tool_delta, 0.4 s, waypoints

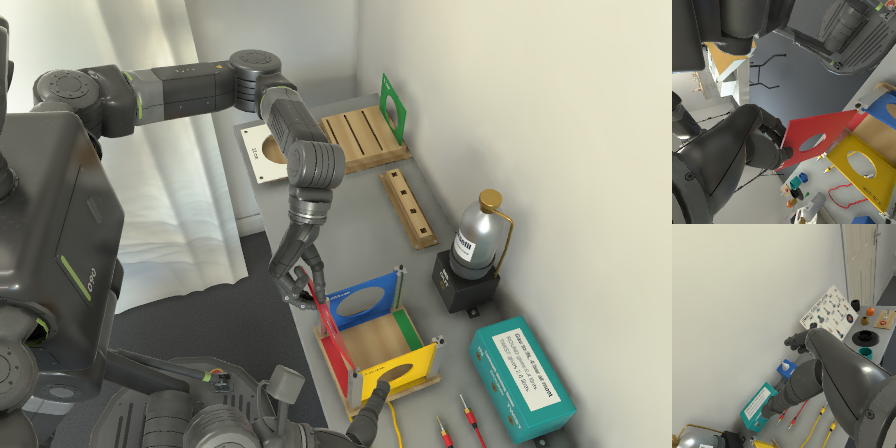R 91 660 208, 64 48 60, 69 -1 -73, 96, tips 15 -12 123, 21 106 124, 4 106 125, -13 107 122, -28 104 102. L -37 841 470, 45 71 -54, 89 -35 29, 0, tips 14 -39 124, 23 -54 125, 5 -52 125, -10 -43 56, -21 -40 52. Base. Camera 1130, 0 80 59, 100 0 0

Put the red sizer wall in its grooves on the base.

R500500500 L502504503505502497500t500487496i499505498m500508495r501501500l500500500 B500500500
